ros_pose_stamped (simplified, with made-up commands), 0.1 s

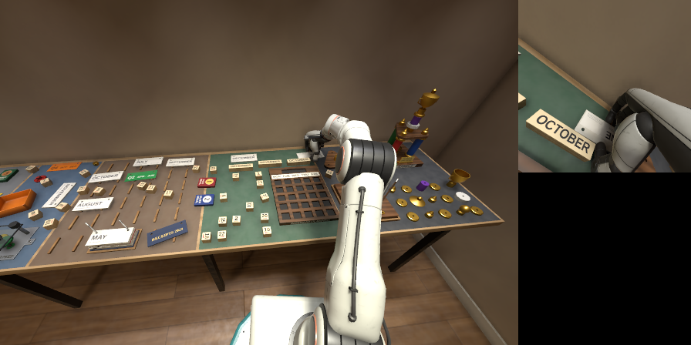R 855 -89 766, 0 0 -100, 99 16 0, 29, tips 23 32 157, 23 102 158, 9 62 97, -14 59 86, -31 57 78. Base. Camera 25 159 1433, 72 2 -70, 3 -100 0
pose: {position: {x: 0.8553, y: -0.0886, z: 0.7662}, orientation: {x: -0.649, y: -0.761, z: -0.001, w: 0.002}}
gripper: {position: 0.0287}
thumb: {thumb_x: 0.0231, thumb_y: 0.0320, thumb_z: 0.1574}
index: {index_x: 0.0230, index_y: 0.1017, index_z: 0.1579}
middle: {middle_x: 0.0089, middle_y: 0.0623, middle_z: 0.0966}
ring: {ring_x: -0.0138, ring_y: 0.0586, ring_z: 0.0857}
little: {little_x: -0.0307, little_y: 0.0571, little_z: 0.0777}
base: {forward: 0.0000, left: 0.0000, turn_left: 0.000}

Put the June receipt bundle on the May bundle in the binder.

pose: {position: {x: 0.8551, y: -0.0886, z: 0.7740}, orientation: {x: -0.649, y: -0.761, z: -0.001, w: 0.001}}
gripper: {position: 0.0133}
thumb: {thumb_x: 0.0231, thumb_y: 0.0380, thumb_z: 0.1555}
index: {index_x: 0.0233, index_y: 0.0971, index_z: 0.1562}
middle: {middle_x: 0.0089, middle_y: 0.0623, middle_z: 0.0940}
ring: {ring_x: -0.0144, ring_y: 0.0592, ring_z: 0.0837}
little: {little_x: -0.0306, little_y: 0.0580, little_z: 0.0752}
base: {forward: -0.0001, left: -0.0001, turn_left: 0.000}
